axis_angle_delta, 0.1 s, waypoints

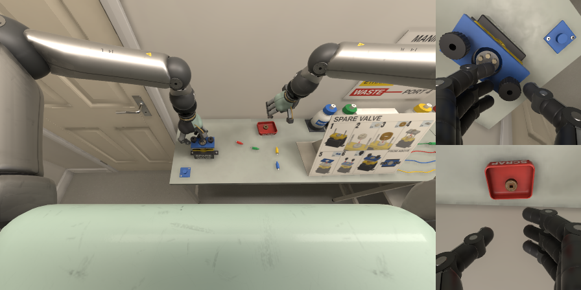R 597 -276 169, 36 -3 -93, -9 99 -6, 35, tips 0 -27 145, 23 25 146, 0 26 147, -23 25 146. L 463 105 141, 0 0 -100, -63 78 1, 35, tips 0 27 145, 23 -25 146, 0 -25 147, -23 -24 146. Base. Head 0 60. Camera 123 -1 681, 50 0 -87, 0 -100 0

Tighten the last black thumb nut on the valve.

right position: 0.0 0.0 0.0; thumb: 0.0 0.0 0.0; index: 0.0 0.0 0.0; middle: 0.0 0.0 0.0; ring: 0.0 0.0 0.0
left position: -0.1 0.0 0.0; rotation: 0.01 0.00 1.00 36.9; gripper: 2.5; thumb: 0.0 -0.4 0.0; index: 0.0 0.4 0.0; middle: 0.0 0.6 -0.1; ring: 0.0 0.4 0.0
base: 0.0 0.1 0.0
head: -0.1 -0.2
